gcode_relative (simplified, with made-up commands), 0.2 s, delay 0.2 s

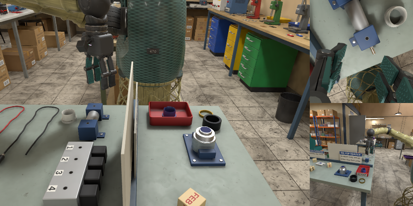R 609 -184 989, 0 0 -100, -67 -75 0, 58. Base. Camera 1298 -52 1270, -88 6 -46, 5 100 4

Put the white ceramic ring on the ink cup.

G91 G1 X12.0 Y-36.7 Z-19.6 A-0.1 B-0.1 C-12.0 S58.5
